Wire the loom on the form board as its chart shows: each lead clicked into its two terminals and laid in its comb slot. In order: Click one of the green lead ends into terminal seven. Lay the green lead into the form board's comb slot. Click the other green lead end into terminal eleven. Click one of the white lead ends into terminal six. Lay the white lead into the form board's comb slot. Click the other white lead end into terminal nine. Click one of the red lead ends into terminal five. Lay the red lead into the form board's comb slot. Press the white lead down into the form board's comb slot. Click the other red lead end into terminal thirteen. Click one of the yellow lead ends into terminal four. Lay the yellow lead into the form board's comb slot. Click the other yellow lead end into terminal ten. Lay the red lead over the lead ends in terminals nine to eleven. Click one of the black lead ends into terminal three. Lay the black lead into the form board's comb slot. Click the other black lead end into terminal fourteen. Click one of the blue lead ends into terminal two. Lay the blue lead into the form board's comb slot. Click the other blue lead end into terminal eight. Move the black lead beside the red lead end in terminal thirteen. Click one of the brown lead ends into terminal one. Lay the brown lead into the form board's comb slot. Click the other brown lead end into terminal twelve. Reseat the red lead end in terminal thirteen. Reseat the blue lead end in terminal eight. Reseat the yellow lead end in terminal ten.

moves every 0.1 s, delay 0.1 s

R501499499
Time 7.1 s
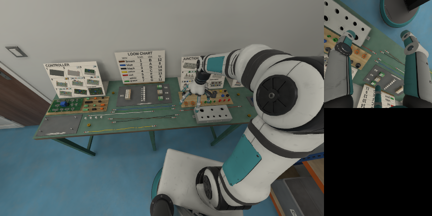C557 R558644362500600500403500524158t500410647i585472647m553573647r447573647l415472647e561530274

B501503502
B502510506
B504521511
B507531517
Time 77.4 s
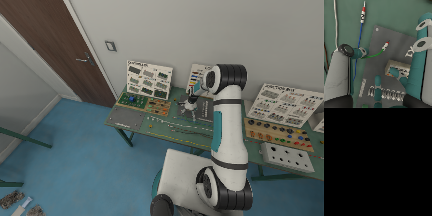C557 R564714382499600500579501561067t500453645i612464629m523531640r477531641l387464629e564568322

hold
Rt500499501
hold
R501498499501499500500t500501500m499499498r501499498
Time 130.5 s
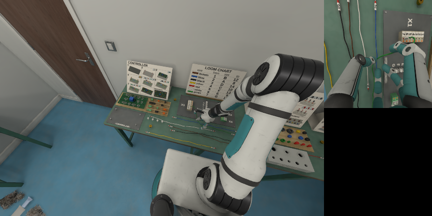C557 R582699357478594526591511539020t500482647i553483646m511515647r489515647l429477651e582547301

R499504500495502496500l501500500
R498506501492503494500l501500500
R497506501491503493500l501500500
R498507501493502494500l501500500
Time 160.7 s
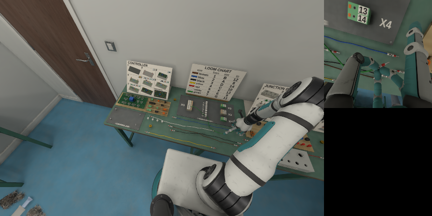C557 R648710341496600501574503432004t500490632i601467639m507509633r495506633l406469643e612563299

R487502518498468503500
R487505519498469503500
R487509518498469503500
R488512517498470502500
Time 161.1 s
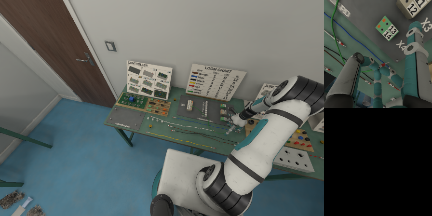C557 R644713348493600495594505468004t500490632i601467639m507509633r495506633l407469643e610568305

R491515513498475502500
R493516509499482501500
R496511505500490500500
R498504501499496500500
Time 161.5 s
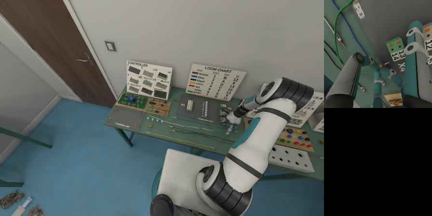C557 R641719353493599491600506495004t500490632i602467639m507509633r495506633l407469643e609574310

hold
R500499499
hold
R499500502t500505496i500501500m496495496r504496496l501501501
R499499505t500506496i499501501l503501501
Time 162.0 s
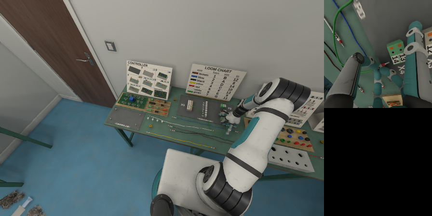C557 R641719353493599491600507496004t500490632i601467639m507509633r495506633l407469643e609574310

R500499505
R501499504501500501500r504495495
R500498503l501501501
R501497503
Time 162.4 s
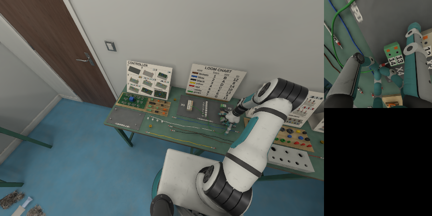C557 R640719355492599491600508496003t500490632i600468640m506509633r494506633l410471644e609575311

R501496503500501502500
R501494504500501505500
R501493504501500506500
R501493504502500506500
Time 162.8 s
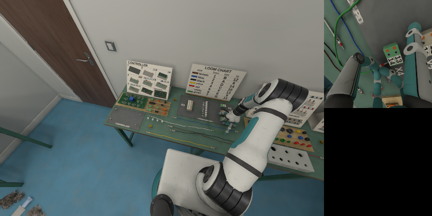C557 R640717356487599490599512495004t500490632i600468640m506510634r494506633l410471645e610576311

R500494504502501506500
R500495504503501506500
R499495504503500506500
R500495503503500504500
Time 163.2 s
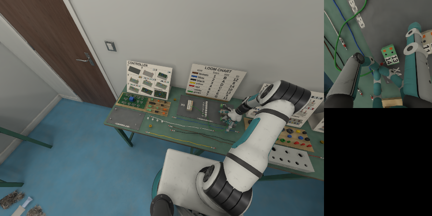C557 R640715357478597494598521495002t500490633i600468640m506506631r493506633l410471645e612577309

R501496503503500502500
R502496503503500501500
R502496503503501500500
R502497503
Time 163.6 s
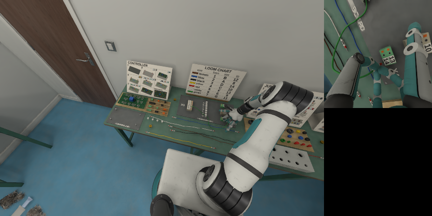C557 R641714359475597498597524496002t500490633i600468640m506505631r493506633l410471645e613576308

R501498504502500500500
R501498504503500500500
R501498504
R501498503
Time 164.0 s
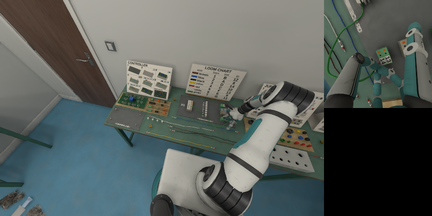C557 R641713361476597501597524496002t500490633i600468640m506505630r493507633l410471645e613576308

R500497499
R498495494
R498490491500501500500
R500484491500503500500
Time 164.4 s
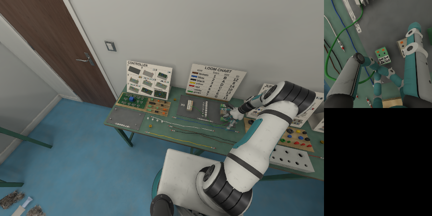C557 R641711360476597501597524495002t500491633i600468640m506505630r494508634l410471645e613574307

R501480492498514500500
R501480492496527500500
R501481493494533501500
R501481495494534501500
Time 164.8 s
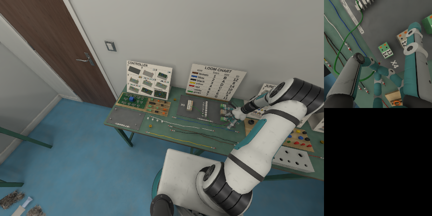C557 R642704357476597504592524469002t500491632i600468640m506505630r494508634l410471645e611567303

R501485500495534501500
R501489506495534502500
R502493513496534503500
R503495518496534504500
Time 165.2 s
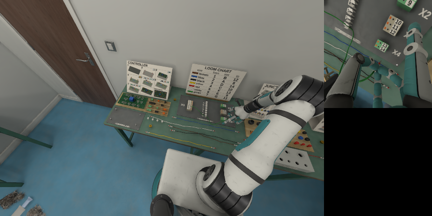C557 R643698359477597508564521426002t500491632i600468640m506505630r494508634l410471645e610564301

R502497519496534504500
R502497519497534504500
R502497519498534504500
R503496519499534505500
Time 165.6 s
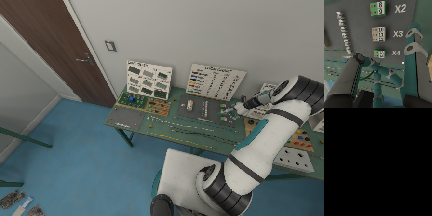C557 R644697369477596516512519402002t500491632i600468640m506505630r494508634l410471645e610566303

R502497518500534505500
R502497518500534505500
R502497518500534505500
R502498518501533505500
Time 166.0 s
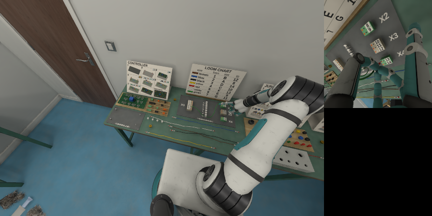C557 R645696377480595525467517407002t500491632i600468640m506505630r494508634l410471645e610567304

R501503515502528504500
R499509512502522503500
R498515508501513502500
R497519503
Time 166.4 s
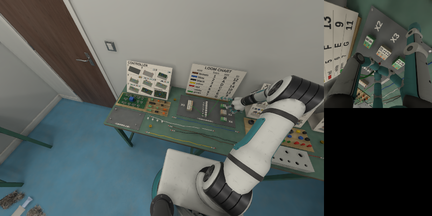C557 R645699383485593533434515427002t500491632i600468640m506505630r494508634l411472646e609569306

R497521500
R496520500
R497512499
R499503499
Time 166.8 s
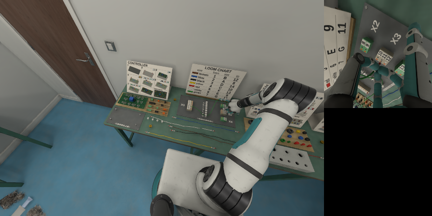C557 R644708384485593533433515428002t500491632i600468640m506505630r494508634l411472645e610574309

R500499499
hold
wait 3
R500499498
hold
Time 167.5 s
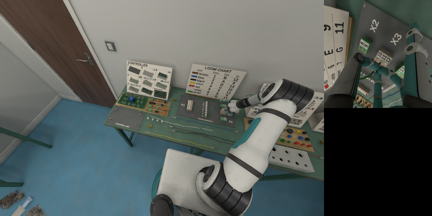C557 R644708384486593533433515427002t500491632i600468640m506505630r494508634l411472645e611574309

hold
hold
R497502501
R495504502
R494504501
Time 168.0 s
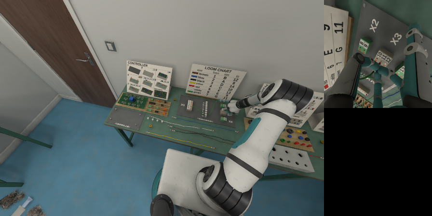C557 R643710384485593533433515427002t500491632i600468640m506505630r494508634l411472645e610575309

R496502500
R496502500
R497502499
R498502499
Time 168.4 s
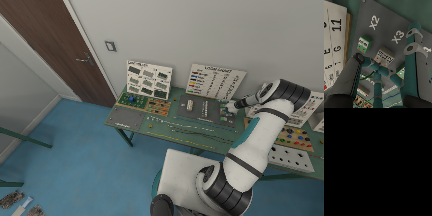C557 R642711385486593533433515427002t500491632i600468640m506505630r494508634l411472645e610576310

R500502498
R501501498
R502501497
R502501497
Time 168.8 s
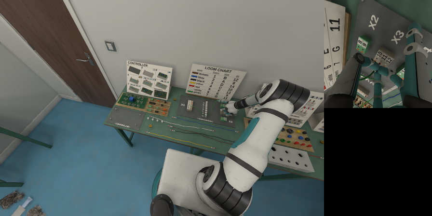C557 R642712384486593533433516427002t500491632i600468640m506504630r493508634l411472645e610576310

R501501497
R500501497
hold
hold
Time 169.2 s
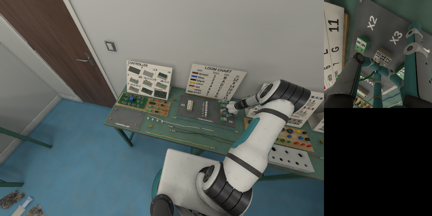C557 R642712384486593533433516428002t500491632i600468640m505504630r493507634l411472645e611576310

R500500499
Ri499500500m497499499
Rt500502497i503499498m499501500r504497496l494497497
R499499499t500497499i509497493m502506502r500502498l484494490
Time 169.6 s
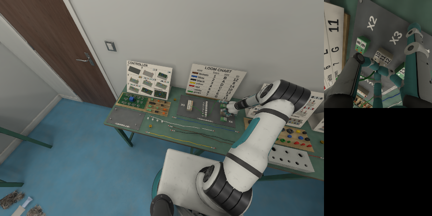C557 R643712384485593533433515428002t500491632i600468640m505504630r493508634l409471645e611576310

Rt500493500i511496491m504509502r497506499l484494490
Rt500493501i508497493m504508502l487496491
R498499501l491497492
R497499502i504499496l493498494
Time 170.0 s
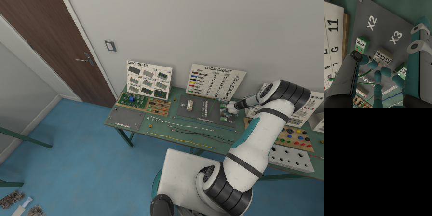C557 R642712384486593533433515427017t500483633i610464632m510513632r490513632l392465634e610576310

R497500502l494498494
R498500502i504499496l494497494
Ri503499498l493497493
R499499500l493497492
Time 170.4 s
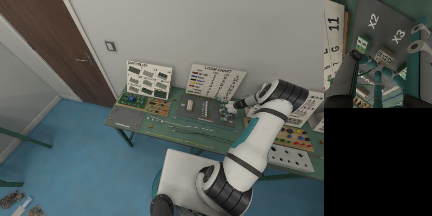C557 R641712385486593533433515427018t500483633i611464631m510513632r490513633l388464630e610577311

Ri502499498l495498494
Rl497498495
R500499500l495497494
R499499503l495497493
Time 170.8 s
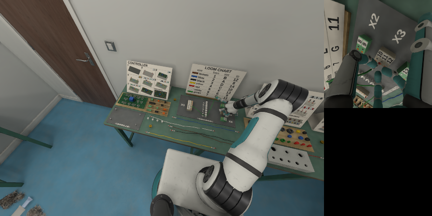C557 R641712385486593533433515427018t500483633i613463629m510513632r490513633l387463629e610577311

R497498505
R498498504
Rl496497494
Rl496498493
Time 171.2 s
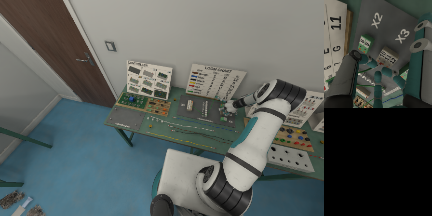C557 R640712387486593533433516427018t500483633i613463629m510513632r490513633l387463628e609577311

Rl496498493
Rl495498492
Rl494497491
Rl494497490
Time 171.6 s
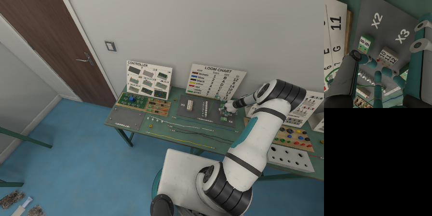C557 R641712387486593533433516427018t500483633i613463629m510513632r490513633l385462626e609577311

Rl494498492
Rl500501500
Rl502501502
Rl502501502
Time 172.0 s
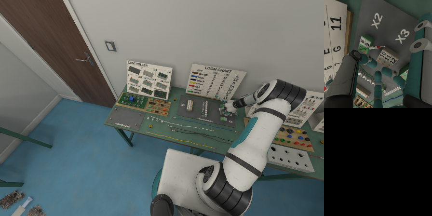C557 R641712387486593533433515427018t500483633i613463629m510513632r490513633l386463628e609577311

hold
hold
hold
R500487499497497498500
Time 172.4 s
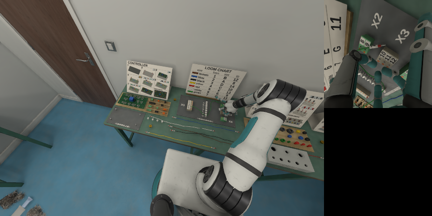C557 R640712386486593533433515427018t500483633i613463629m510513632r490513633l389464631e609577311

R499475500494491496500
R499473502488483493500
R499479501483477490500
R502484501484471487500
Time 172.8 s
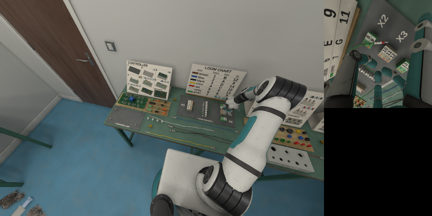C557 R640703387490598515452508412018t500483633i613463629m510513632r490513633l389464631e605574313

R504487502487467487500
R505491501492463491500
R505494500497459496500
R505496500499458499500
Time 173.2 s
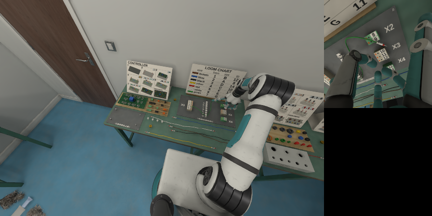C557 R643699387500600500514500401018t500483633i613463629m510513632r490513633l389464631e602575315

R506497500500458500500
R506498500500458500500
R507498500500458500500
R507498500500458500500
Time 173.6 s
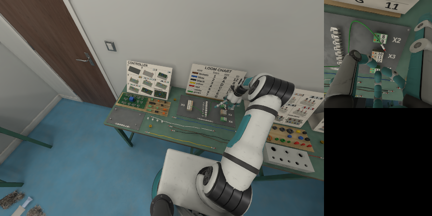C557 R645698387500600500564500423018t500483633i613463629m510513632r490513633l389464631e603577315

R507498500501458500500
R508498501501458500500
R508499500500458500500
R506500500500458499500
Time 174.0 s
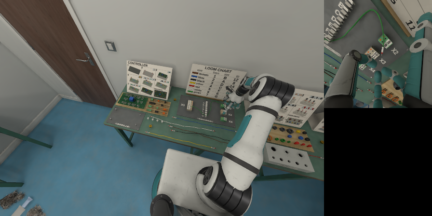C557 R649698388500600500597500475018t500483633i613463629m510513632r490513633l389464631e604578315

R505500500500458499500
R505503500500461500500
R506508501500466500500
R504515501500474500500
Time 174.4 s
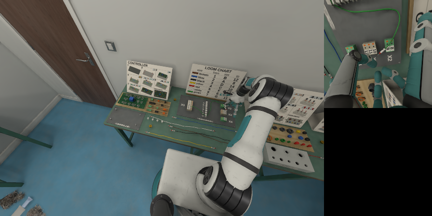C557 R651700389500600500595500532018t500483633i613463629m510513632r490513633l389464631e606581316

R501521501500484500500
R499517501500492500500
R499507500
hold
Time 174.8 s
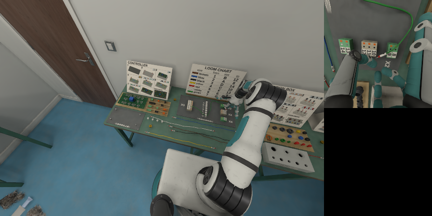C557 R652707389500600500588500547018t500483633i613463629m510513632r490513633l389464631e607586318

hold
R493495506501500500500
R486492514501499500500
R483489518500498500500
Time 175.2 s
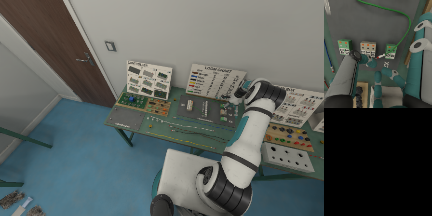C557 R649705392500600501588500547018t500483633i613463629m510513632r490513633l389464631e605586319

R484489517500497500500
R484490516500497500500
R485491515500498500500
R490494509
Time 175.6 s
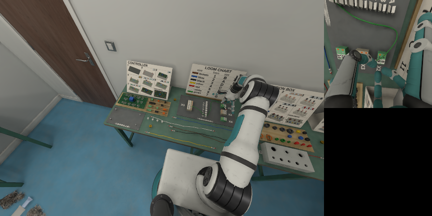C557 R642701400500600500586500551018t500483633i613463629m510513632r490513633l389464631e601587321

hold
R500499499
hold
Rt500504503i502499498m498497500r502497500l497499498
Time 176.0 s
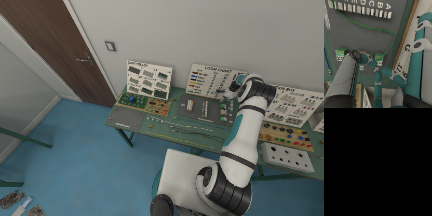C557 R641701401500600500586500551017t500483633i613463629m510513632r490513633l389464631e600587321

Ri498501502l498500498
Rt500504503i494502506l507502506
Rt500504502m498497500r502497500l507502506
Ri493502506m498497500r502497500l507502506
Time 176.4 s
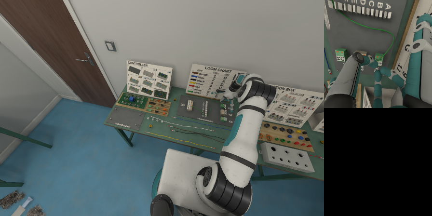C557 R641701401500600500586500551009t500488637i608465634m508510633r492510633l392465634e600587321

Rt500502501i493502505m498497500l507502505
Rt500500501i493503505m498498500r502497500l507503505
Rt500500501i493503505m497498500r502498500l507503505
Rt500500501i497501502m497498500r503498500l507503505
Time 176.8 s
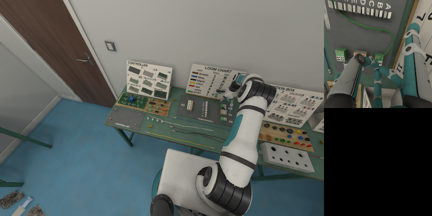C557 R641701401500600500586500551005t500489638i596469643m507508633r493508634l400468640e600587321

Rm497498500r503498500l507502504
Ri501500500m498499500r503498500l508502504
Rm498499501r502499501l508502504
Ri499500500m498500501r502500501l508502504
